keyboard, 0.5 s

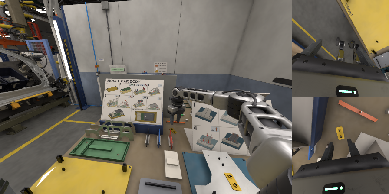R 194 393 544, 0 100 0, 89 0 45, 44. L -346 311 77, 0 100 0, 84 0 54, 110. Base. Head -33 22. Camera 479, 0 37 93, 100 0 0

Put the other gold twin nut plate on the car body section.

R> f36 w6
